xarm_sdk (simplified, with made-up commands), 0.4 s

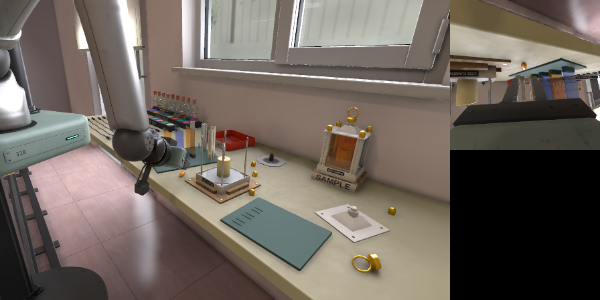R 440 181 785, 5 85 -52, -100 5 0, 28. Base. Camera 715 -400 1052, -23 91 -33, 96 26 5
arm.set_servo_cartesian([439.5, 181.1, 784.6, -179.9, 58.4, -93.1])
arm.set_gripper_position(213)
base.move(0.0, 0.0, 0.0)

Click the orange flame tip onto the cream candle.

arm.set_servo_cartesian([439.4, 181.2, 758.3, -179.9, 58.3, -93.1])
base.move(-0.1, 0.1, 0.0)
